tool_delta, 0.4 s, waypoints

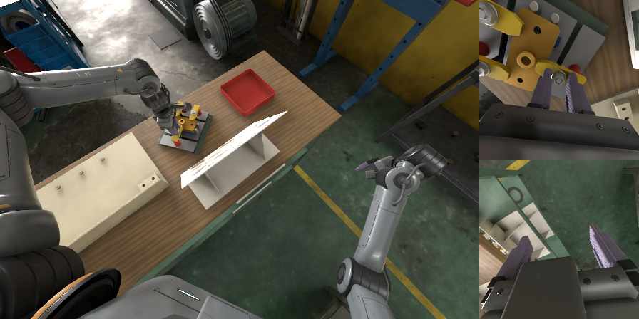R 475 649 168, 0 100 0, 36 0 -93, 94. L -274 677 401, 0 100 0, 2 0 -100, 25. Base. Camera 775, 0 93 36, 100 0 0

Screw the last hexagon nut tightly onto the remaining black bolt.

R500500500 L500499500500500393500 B500500500
